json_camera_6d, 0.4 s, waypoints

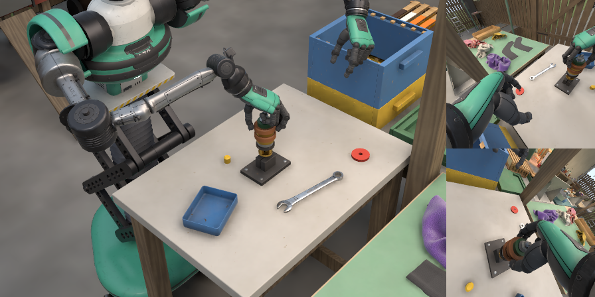R 110 -61 1571, 6 76 65, 100 -4 -5, 54, tips 15 10 125, 24 78 126, 6 79 126, -10 40 66, -22 39 60. L 321 -225 1654, -35 80 48, -34 -59 73, 41, tips 15 -9 124, 15 -85 125, 6 -43 74, -10 -40 66, -22 -39 60. Base. Camera 1941, -6 -76 -64
{"right": {"position": [0.110, -0.061, 1.571], "rotation": [0.012, -0.648, 0.761, 0.998, -0.035, -0.045], "gripper": 0.054, "thumb": [0.015, 0.010, 0.125], "index": [0.024, 0.078, 0.126], "middle": [0.006, 0.079, 0.126], "ring": [-0.010, 0.040, 0.066], "little": [-0.022, 0.039, 0.060]}, "left": {"position": [0.321, -0.225, 1.654], "rotation": [-0.872, -0.091, -0.480, -0.340, -0.591, 0.731], "gripper": 0.041, "thumb": [0.015, -0.009, 0.124], "index": [0.015, -0.085, 0.125], "middle": [0.006, -0.043, 0.074], "ring": [-0.010, -0.040, 0.066], "little": [-0.022, -0.039, 0.060]}, "base": [0.000, 0.000, 0.000]}

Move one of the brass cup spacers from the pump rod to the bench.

{"right": {"position": [0.109, -0.067, 1.566], "rotation": [0.011, -0.648, 0.761, 0.998, -0.035, -0.045], "gripper": 0.036, "thumb": [0.016, 0.030, 0.123], "index": [0.023, 0.069, 0.124], "middle": [0.006, 0.067, 0.123], "ring": [-0.010, 0.040, 0.061], "little": [-0.021, 0.040, 0.056]}, "left": {"position": [0.309, -0.217, 1.648], "rotation": [-0.873, -0.091, -0.480, -0.340, -0.591, 0.731], "gripper": 0.041, "thumb": [0.015, -0.009, 0.124], "index": [0.015, -0.085, 0.125], "middle": [0.007, -0.044, 0.073], "ring": [-0.010, -0.040, 0.066], "little": [-0.021, -0.039, 0.060]}, "base": [0.000, 0.000, 0.000]}
